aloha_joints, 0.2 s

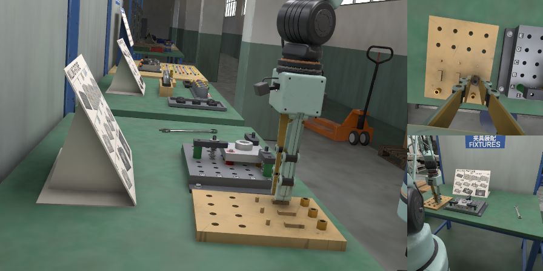R joints -31 44 110 0 25 33, 655 378 47, 0 0 -100, -3 -100 0, 25. Torso joints 160. Camera 944 1317 351, -12 -97 -22, -99 10 10
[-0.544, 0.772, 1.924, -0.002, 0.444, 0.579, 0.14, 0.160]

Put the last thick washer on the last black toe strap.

[-0.526, 0.714, 1.935, 0.000, 0.494, 0.560, 0.12, 0.161]
